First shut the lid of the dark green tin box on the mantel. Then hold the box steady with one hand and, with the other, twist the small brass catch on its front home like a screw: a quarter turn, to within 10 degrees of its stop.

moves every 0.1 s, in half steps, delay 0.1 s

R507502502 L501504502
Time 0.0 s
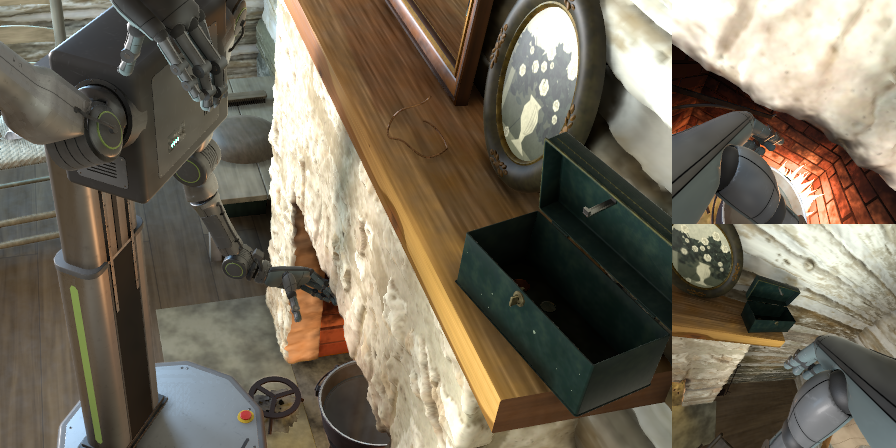C539 R456653520500600500593500463114t518487647i525624648m505625649r485625645l467623622e365641548 L516926697558536427422500438114t518513647i525376648m505376649r485375645l467377622e436834726

R509502498499500498500t500503501i500496501m500496500r500496500l500497501
R523504493496500493500t500507501i500493501m500493500r500493500l500495503 L503504503
R547512484493502485500t500510501i500491500m500490500r500490500l500493504
R569522467488506476500t500511500i500491500m500490500r500490500
R591534449483508465500t500510500i500491500m500490500r500490500l501494503
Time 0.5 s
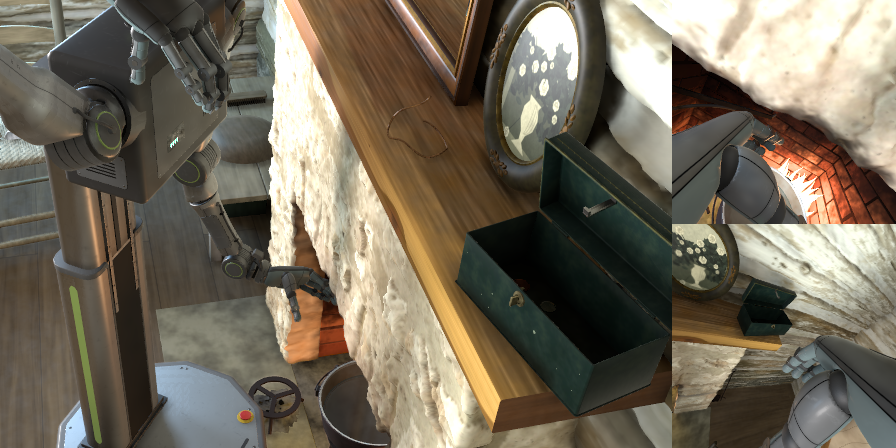C539 R461655517507600496592492462097t518498648i525613649m505614649r485614645l467615627e365642545 L516926697558536427422500438114t518513647i525376648m505376649r485375645l467377622e436834726

R608542435479510457500t500510500i500490500m500490500r500490500l500494502
R615544429477510451500t500510500i500489500m500489500r500490500l500493503 L502504499
R616544430477510451500t500511500i500489500m500489500r500489500l500492502
R613540436477510451500t500510500i500490500m500489500r500489500l500490501
R608538442478508456500t500509500i500490500m500489500r500489500l500490500
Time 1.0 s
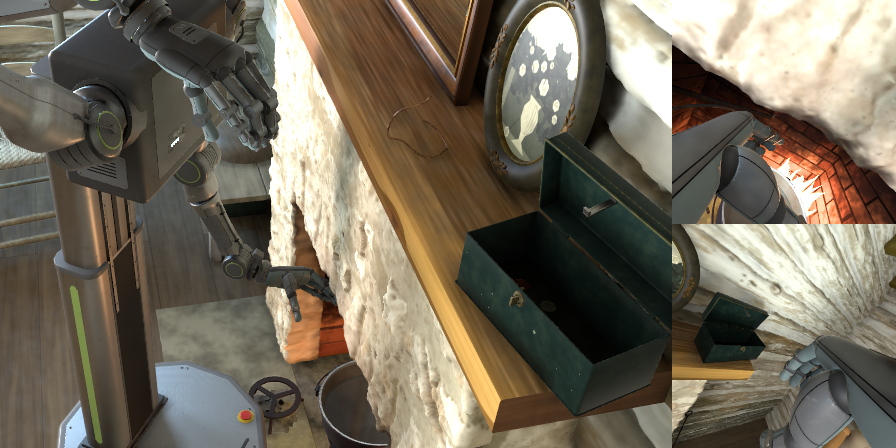C539 R484663502536591480582459459064t518515648i525596649m505597649r485597645l467602630e367651531 L516926697558536427422500438114t518513647i525376648m505376649r485375645l467377622e436834726

R601534449479508460500t500508500i500495500m500495500r500495500l500490500
R590530455483506465500t500502500i500496500m500496500r500496500l500496500
R575524465485506470500t500503500l500497500
R555518475489504478500t500503499i500496499r500499500
R537510485t500501500i500499500 L500504500
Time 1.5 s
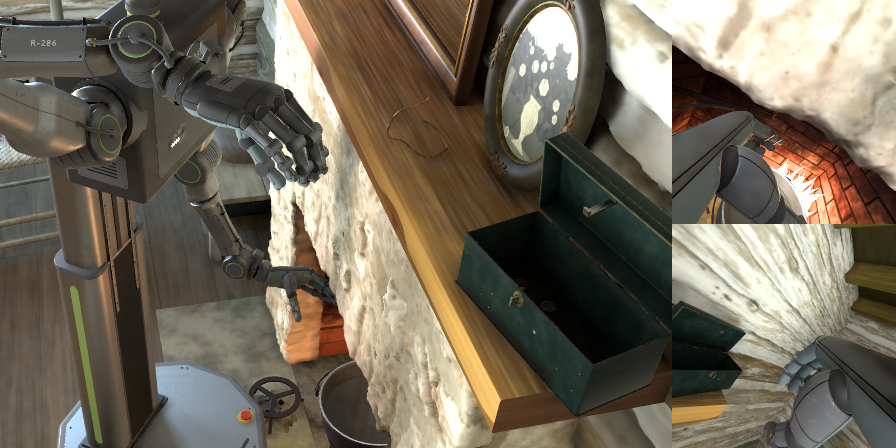C539 R500669492554578469568437462049t518522648i525588649m505589649r485590645l467593630e373654524 L516926697558536427422500438114t518513647i525376648m505376649r485375645l467377622e436834726

R522504492496502493500i500501500
Rt500499500
hold
hold
hold
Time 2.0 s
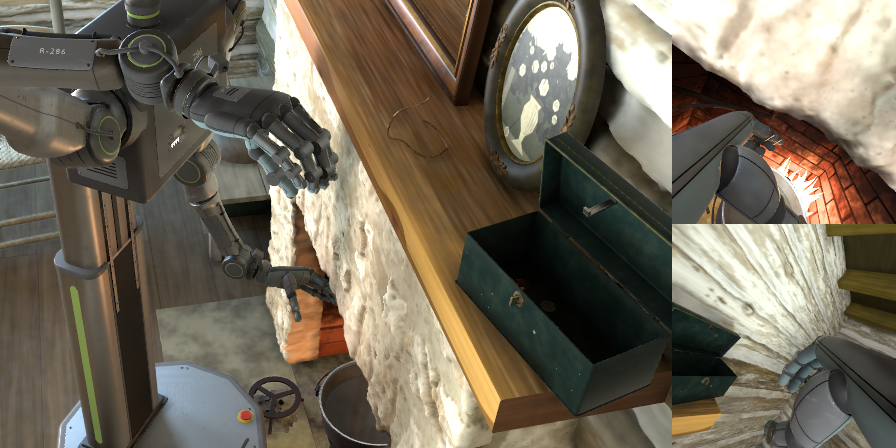C539 R502670491557576467566435463049t518522648i525589649m505589649r485590645l467593630e374655523 L516926697558536427422500438114t518513647i525376648m505376649r485375645l467377622e436834726

hold
R511498501
R513500502
R515500503
hold
R513500502
hold
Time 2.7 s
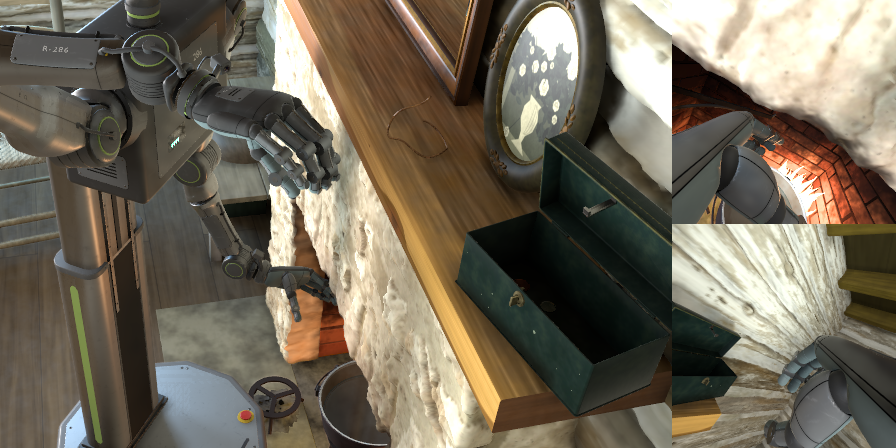C539 R503670491556576467566435463049t518522648i525589649m505589649r485590645l467593630e374653524 L516926697558536427422500438114t518513647i525376648m505376649r485375645l467377622e436834726

hold
R517498499498492494500
R527496495497484490500
R535494494494478484500
R538494492493476482500
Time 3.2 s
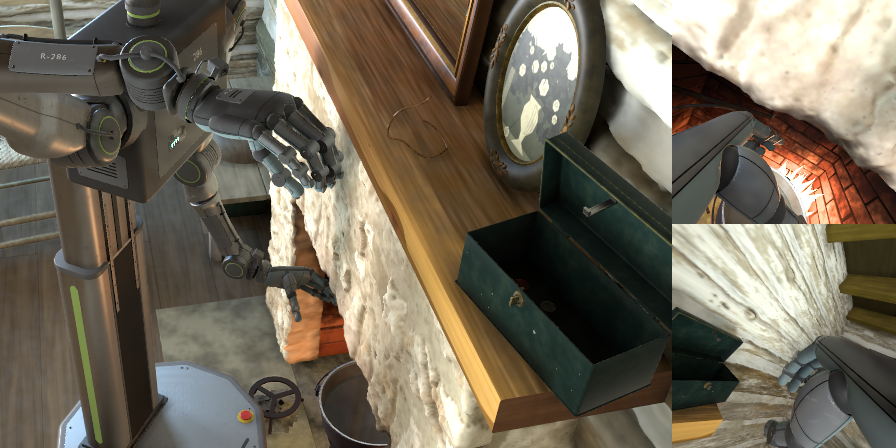C539 R505669491562573470566431469049t518522648i525589649m505589649r485590645l467593630e374658520 L516926697558536427422500438114t518513647i525376648m505376649r485375645l467377622e436834726

R538494492493474480500
R542494494493472480500
R541494496493476482500
hold
R530494501498494494500
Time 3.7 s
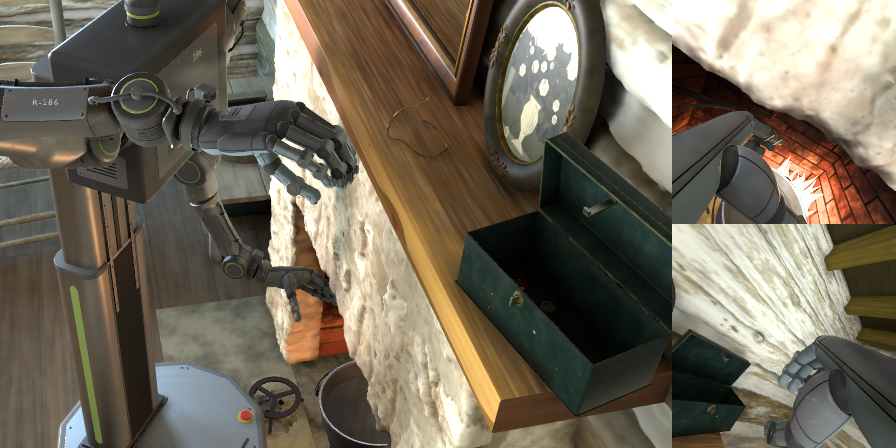C539 R509669490574564479561423483049t518522648i525589649m505589649r485590645l467593630e374669510 L516926697558536427422500438114t518513647i525376648m505376649r485375645l467377622e436834726

hold
hold
hold
hold
hold
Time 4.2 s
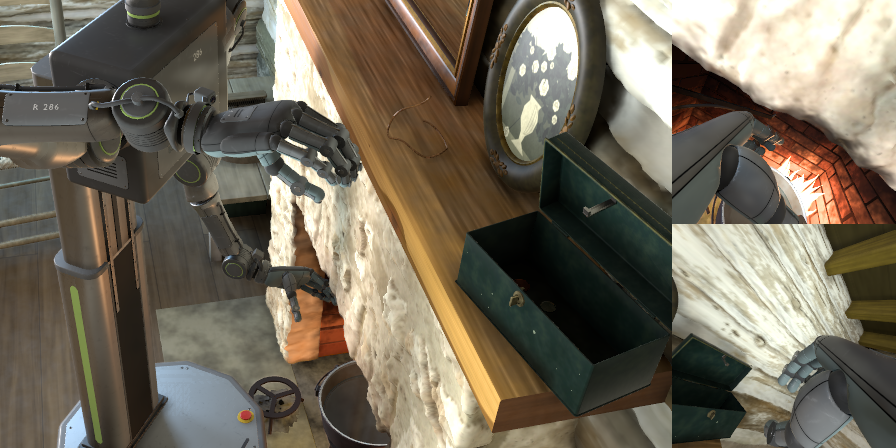C539 R510668490575563480561422484049t518522648i525589649m505589649r485590645l467593630e374669510 L516926697558536427422500438114t518513647i525376648m505376649r485375645l467377622e436834726

hold
R523498502
hold
R524500498
R525500495500500497500
R525500492
R525500489
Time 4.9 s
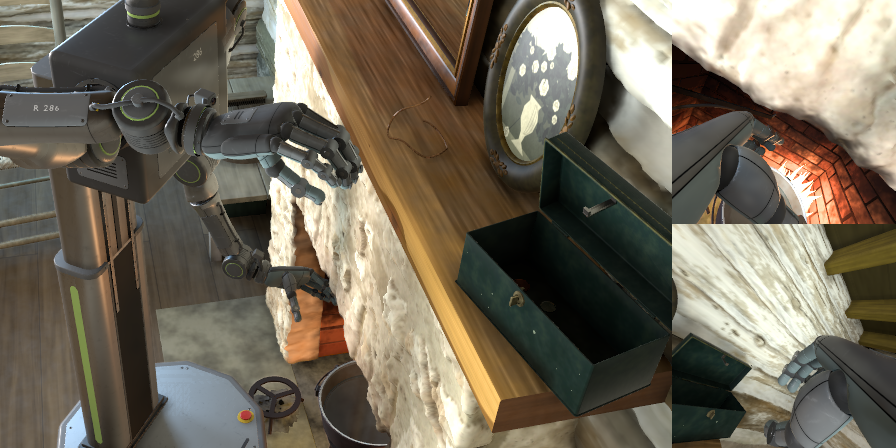C539 R510669489576562480560422484049t518522648i525589649m505589649r485590645l467593630e375670510 L516926697558536427422500438114t518513647i525376648m505376649r485375645l467377622e436834726

R528502487500498497500
R530502485
R530502483500498497500
R531504481499498496500
R532504478499496496500
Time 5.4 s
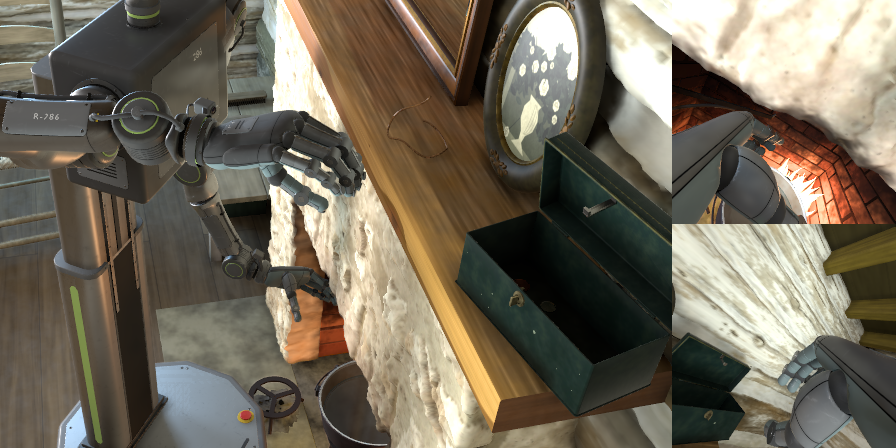C539 R511669486577561482560421485049t518522648i525589649m505589649r485590645l467593630e376669510 L516926697558536427422500438114t518513647i525376648m505376649r485375645l467377622e436834726

R532508476499496496500
R532508476499496496500
R532508476498496494500
R532508476496496493500
R532510473496496493500
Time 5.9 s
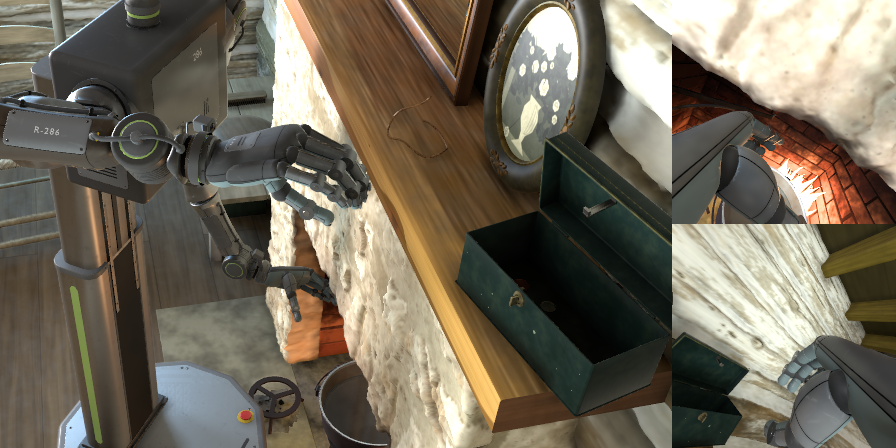C539 R513670480580558484557419489049t518522648i525589649m505589649r485590645l467593630e378668509 L516926697558536427422500438114t518513647i525376648m505376649r485375645l467377622e436834726

R532512473495496491500
R532512473495496491500
R532512476494496490500
R530512477494496490500
R527510477492494491500
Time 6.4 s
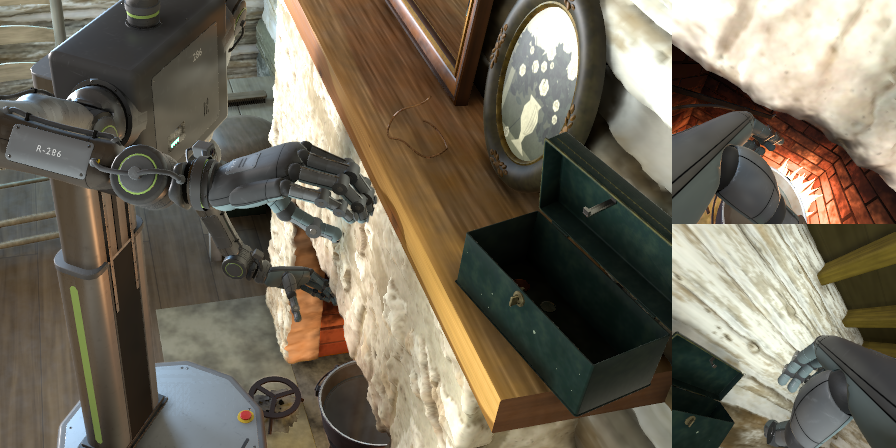C539 R516671474584552485552415494049t518522648i525589649m505589649r485590645l467593630e383666510 L516926697558536427422500438114t518513647i525376648m505376649r485375645l467377622e436834726

R523510475492492491500
R522510476491490492500
R522512479489490491500
R520512483489490491500
R520512486489488491500
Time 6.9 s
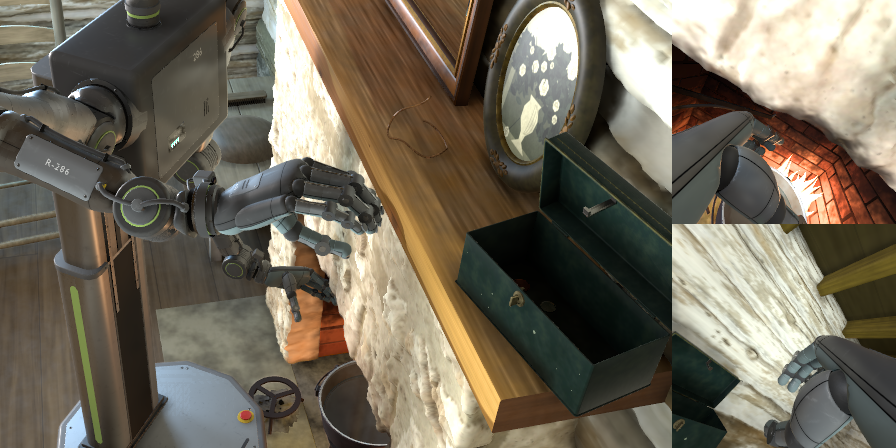C539 R518672469588545487546411503049t518522648i525589649m505589649r485590645l467593630e389663511 L516926697558536427422500438114t518513647i525376648m505376649r485375645l467377622e436834726

R519514489489486493500
R519516492489486493500
R519518497488484495500
R518520500486484493500
R518520503486482493500
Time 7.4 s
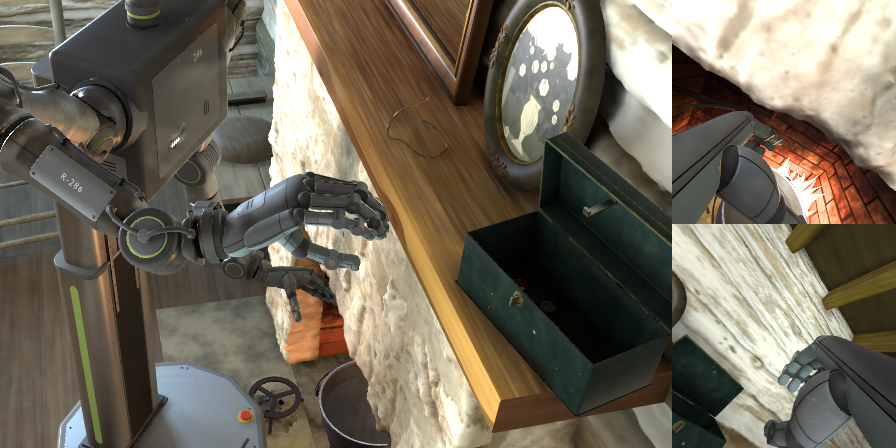C539 R520674468591540493541410515049t518522648i525589649m505589649r485590645l467593630e398661511 L516926697558536427422500438114t518513647i525376648m505376649r485375645l467377622e436834726

R516524507489482493500
R516526510489480493500
R516528513490480495500
R516530515489478496500
R516530515489478496500
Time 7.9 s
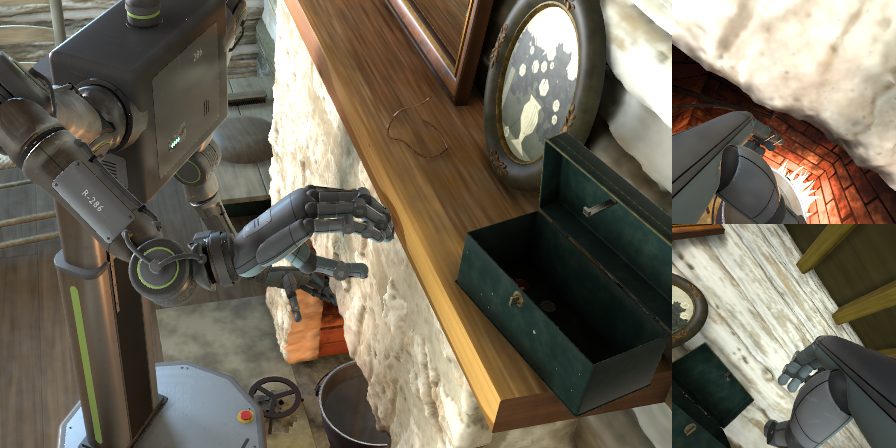C539 R522679471593536503533410527049t518522648i525589649m505589649r485590645l467593630e409661511 L516926697558536427422500438114t518513647i525376648m505376649r485375645l467377622e436834726

R516532518490478498500
R514534520492480496500
R512534521493480498500
R508534519495480497500
R508534519495480497500
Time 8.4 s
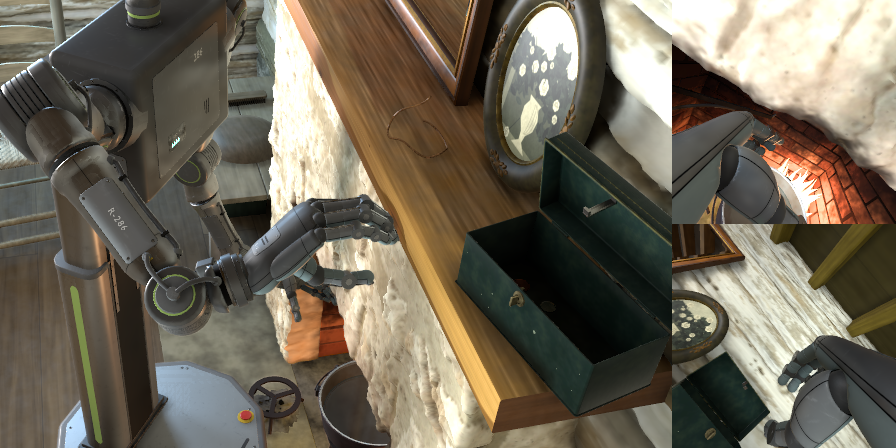C539 R524685475593534515526411538049t518522648i525589649m505589649r485590645l467593630e420663511 L516926697558536427422500438114t518513647i525376648m505376649r485375645l467377622e436834726

R507534518496482498500
R507534518496482498500
R506530519496484498500
R504528517496484498500
R504526515497486500500
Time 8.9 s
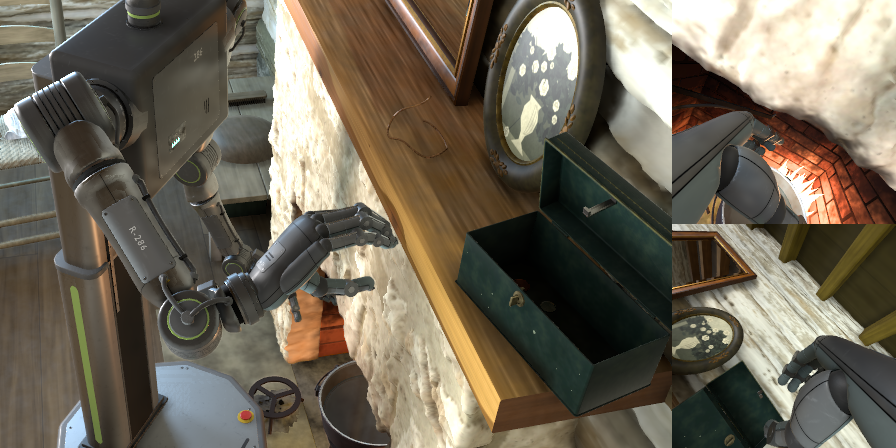C539 R524691479591533525520412543049t518522648i525589649m505589649r485590645l467593630e428667510 L516926697558536427422500438114t518513647i525376648m505376649r485375645l467377622e436834726

R503524513497488500500
R505520512498490501500
R503516510500492500500
R504514507500494500500
R504510505500496500500
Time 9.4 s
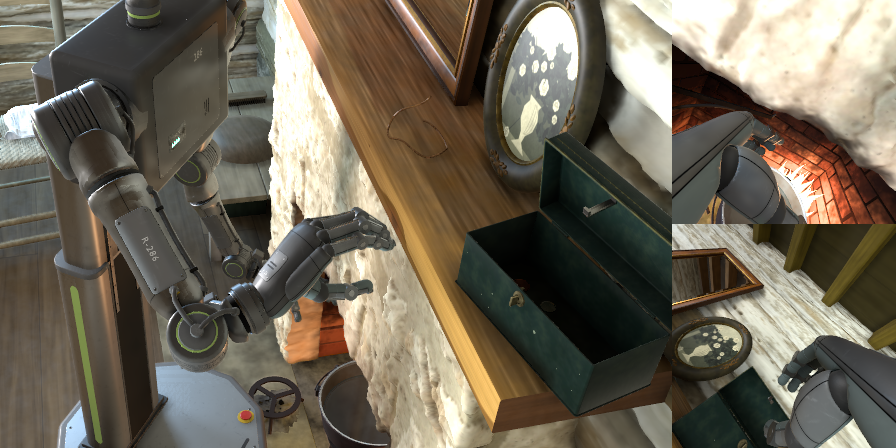C539 R523695482589533531516412545049t518522648i525589649m505589649r485590645l467593630e432669510 L516926697558536427422500438114t518513647i525376648m505376649r485375645l467377622e436834726

hold
hold
hold
R489498491499498498500
R469494479498498494500
R431486459497496490500
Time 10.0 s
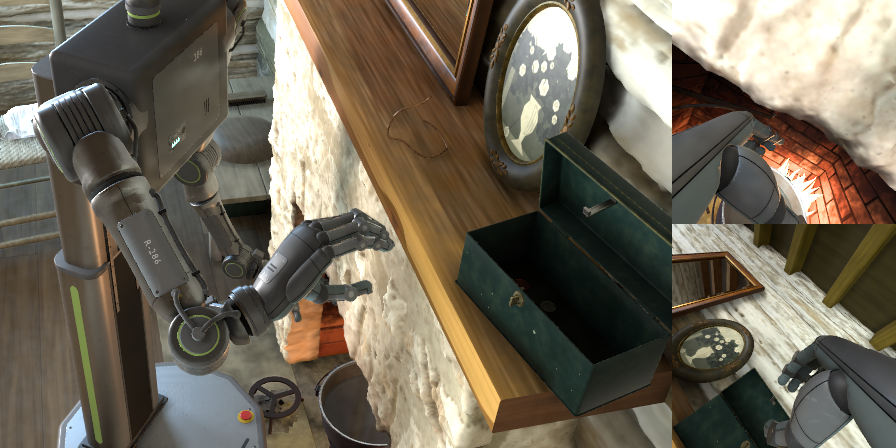C539 R522695482589532532515412546049t518522648i525589649m505589649r485590645l467593630e431670509 L516926697558536427422500438114t518513647i525376648m505376649r485375645l467377622e436834726

R394482443494494487500
R365480434493494485500
R351484432491494487500
R345488435492494488500
R342494440492494491500
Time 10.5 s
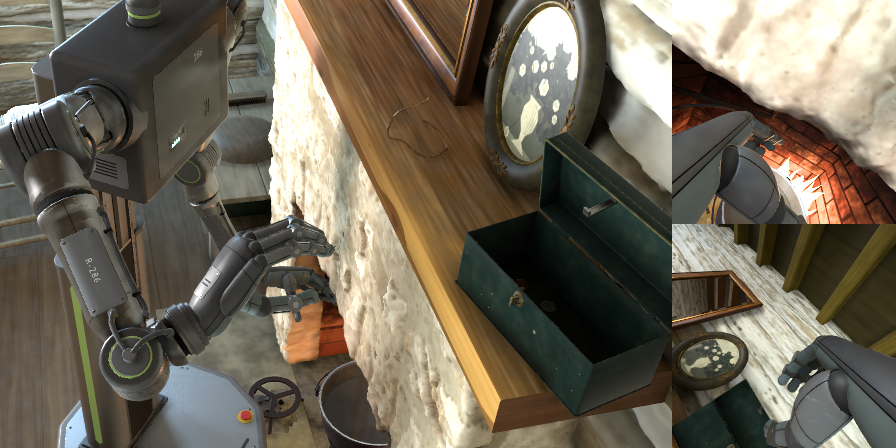C539 R498691470591525534505414550049t518522648i525589649m505589649r485590645l467593630e414676502 L515926697558536427422500438114t518513647i525376648m505376649r485375645l467377622e436834726

R340500447492494494500
R338508451493496498500
R336514455494498502500
R340522460497500505500
R361528466499502508500
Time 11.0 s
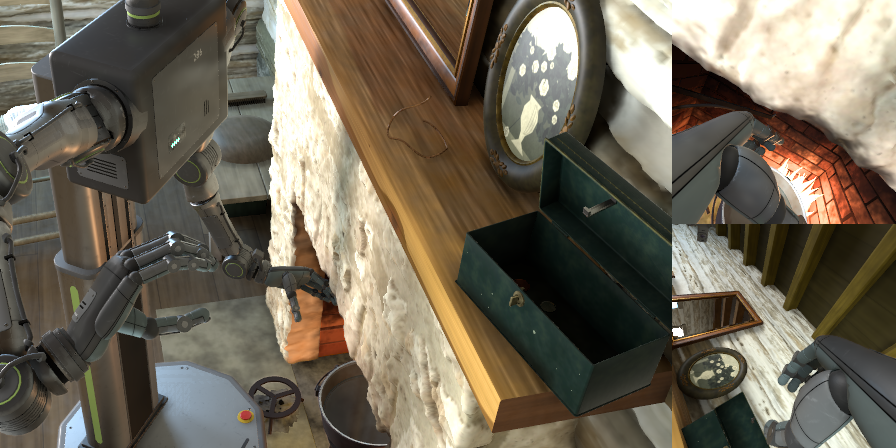C539 R464691459591525535502416555049t518522648i525589649m505589649r485590645l467593630e392684498 L516926697558536427422500438114t518513647i525376648m505376649r485375645l467377622e436834726

R385534472502502512500
R405536478503502513500e415562493
R425540485505502512500e420570495
R441544492506500510500e430572494
R452550496509498511500e445564494
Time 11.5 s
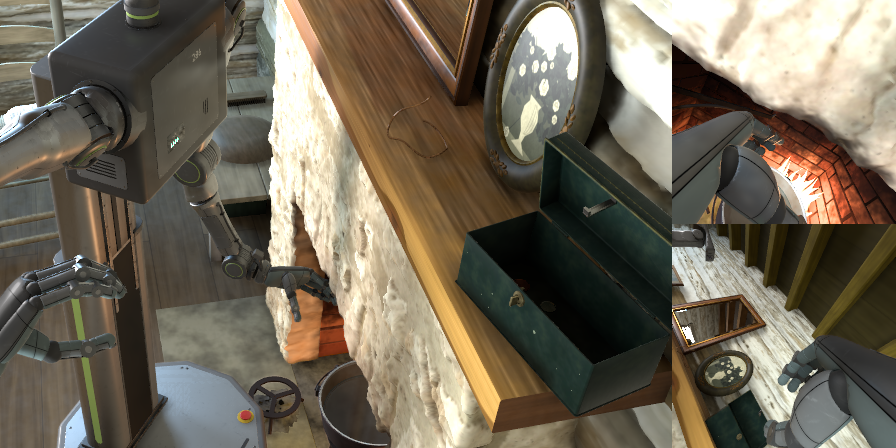C539 R441698453589531534509416554049t518522648i525589649m505589649r485590645l467593630e376695496 L516926697558536427422500438114t518513647i525376648m505376649r485375645l467377622e436834726

R459552498509498511500
R462552498508496512500
R470558505509494513500
R482572516510488515500
R495588525511482517500
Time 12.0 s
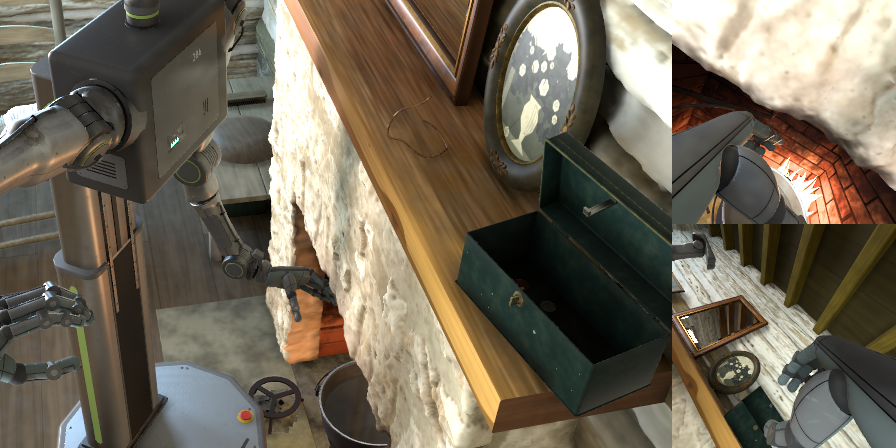C539 R432709453585536538514414548049t518522648i525589649m505589649r485590645l467593630e370705495 L516926697558536427422500438114t518513647i525376648m505376649r485375645l467377622e437834726

R514592532511478519500
R541588536507474520500
R568576540505474522500
R594554536502478521500
R611530532500484518500
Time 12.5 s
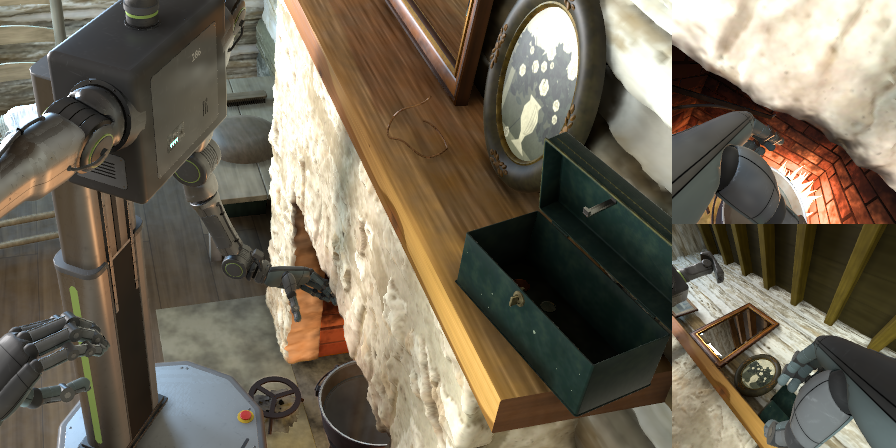C539 R436727460572543554518413546049t518522648i525589649m505589649r485590645l467593630e371723492 L516926697558536427422500438114t518513647i525376648m505376649r485375645l467377622e437834726

R623506524497490518500
R629486519496496517500
R636472516494502515500
R639460513495506512500
R645452513495508512500
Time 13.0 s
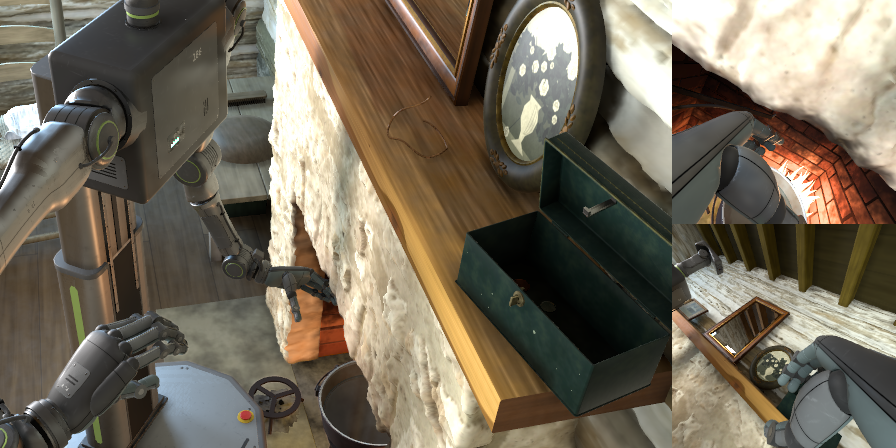C539 R461727466563553557527417549049t518522648i525589649m505589649r485590645l467593630e386733488 L516926697558536427422500438114t518513647i525376648m505376649r485375645l467377622e437834726

R648446516495510512500
R652446518494512515500
R656450523494514515500
R664454529493514516500
R669458535493516519500
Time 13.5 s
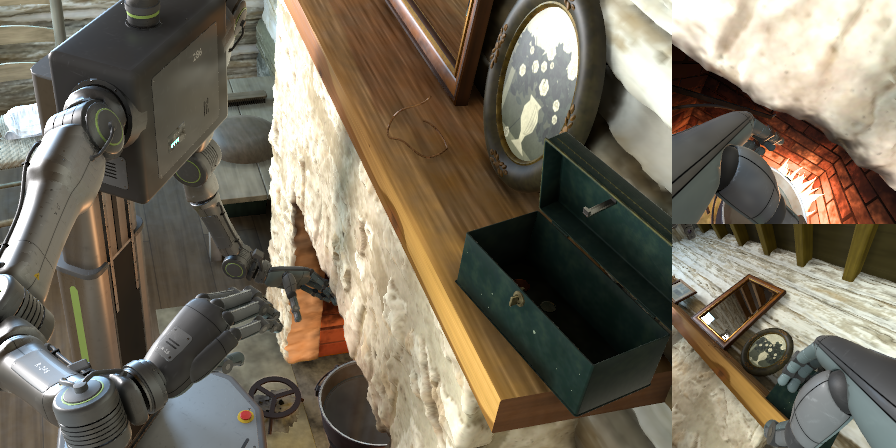C539 R491717470559562551538422550049t518522648i525589649m505589649r485590645l467593630e411735485 L516926697558536427422500438114t518513647i525376648m505376649r485375645l467377622e436834726

R673460540491516521500
R672460543491518521500
R672460545490520522500
R671460547491522523500
R669462551489524525500
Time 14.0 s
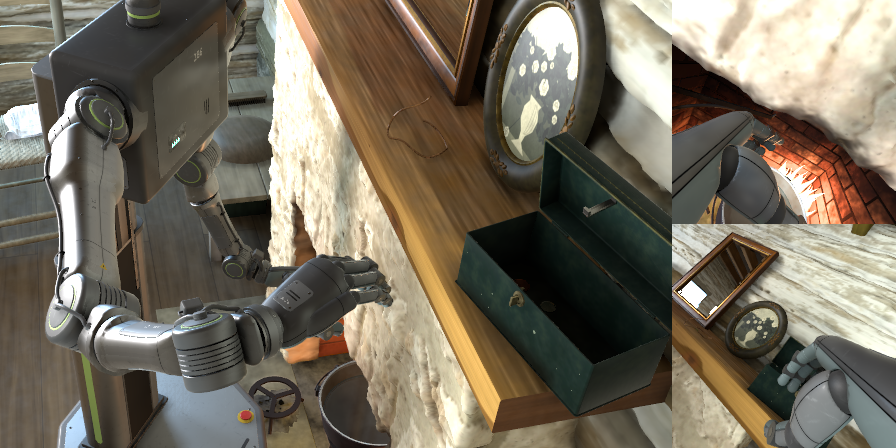C539 R525709478553574541555433549049t518522648i525589649m505589649r485590645l467593630e443731490 L516926697558536427422500438114t518513647i525376648m505376649r485375645l467377622e436834726

R669464554488528523500
R667470555488530523500
R655478552488530523500
R635484548488528520500
R606490539490522516500
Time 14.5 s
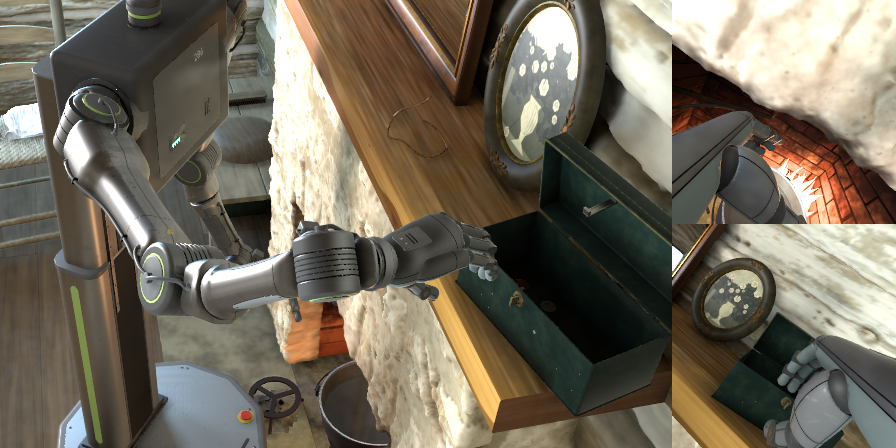C539 R558702489545585527574448542049t518522648i525589649m505589649r485590645l467593630e470720503 L516926697558536427422500438114t518513647i525376648m505376649r485375645l467377622e436834726

R574496526493518511500
R546500514495512507500
R524504503
hold
hold
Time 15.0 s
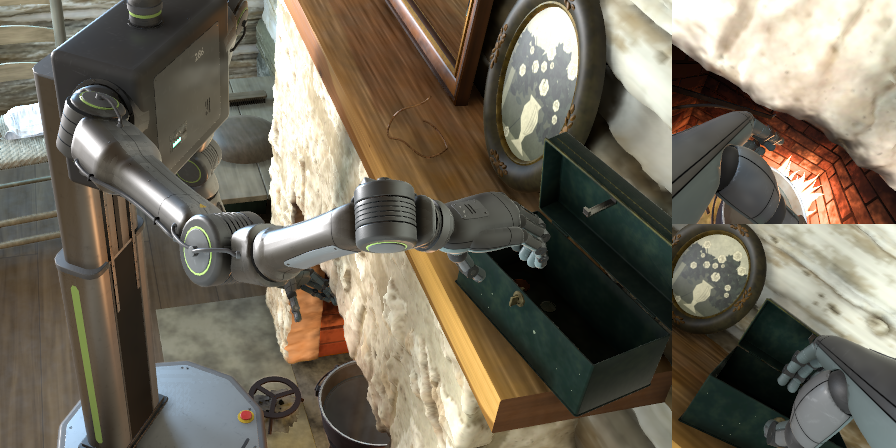C539 R570701494541589519581455536049t518522648i525589649m505589649r485590645l467593630e478716509 L516926697558536427422500438114t518513647i525376648m505376649r485375645l467377622e436834726

hold
R510504497500502500500
R515506490500504500500
R523510481500508500500
R529514473500512500500
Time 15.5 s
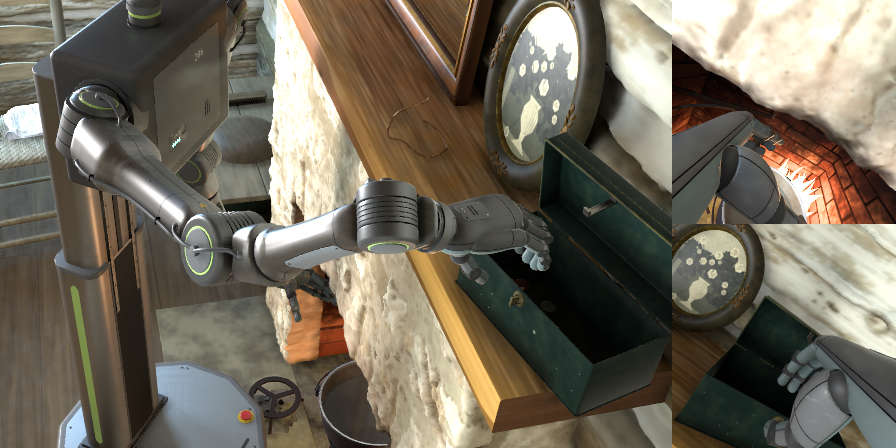C539 R571701492542589518582454535049t518522648i525589649m505589649r485590645l467593630e478716509 L516926697558536427422500438114t518513647i525376648m505376649r485375645l467377622e436834726

R537522466500516500500
R541530462497516500500
R541544465497516500500
R538554473497514500500
R529562481
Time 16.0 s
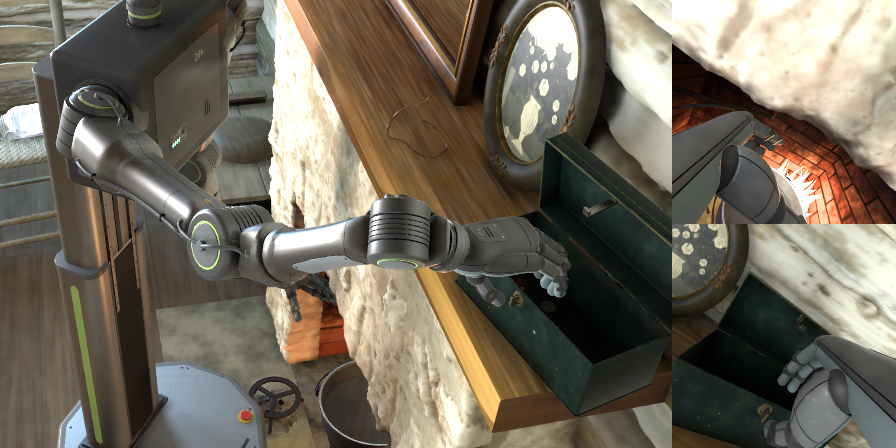C539 R578708485543589513585455526049t518522648i525589649m505589649r485590645l467593630e480716511 L516926697558536427422500438114t518513647i525376648m505376649r485375645l467377622e436834726

R517562486500506500500
R500546487500504500500
R486530486500504500500
R474514485500506500500
R470506483500508500500
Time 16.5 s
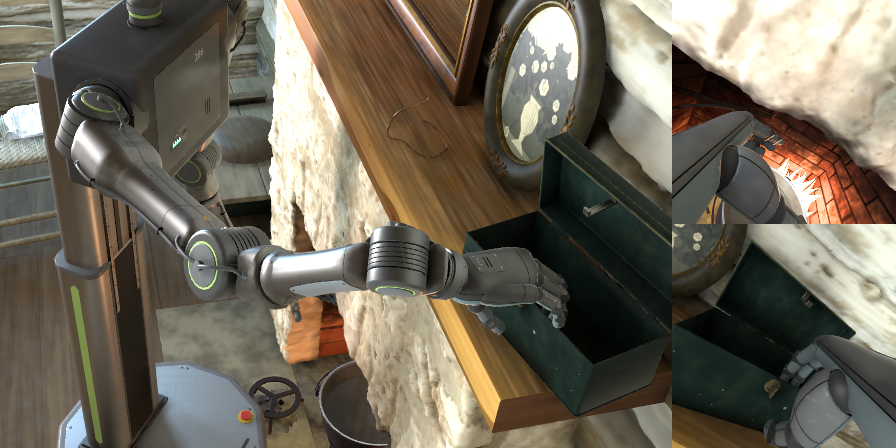C539 R577716482544589511586455523049t518522648i525589649m505589649r485591645l467593630e477725508 L516926697558536427422500438114t518513647i525376648m505376649r485375645l467377622e436834726

R467504483500510500500l500499500
R467504483500510500500r500498500
R467504483501510502500
R469504485501508502500l500499500
R468504487501508502500
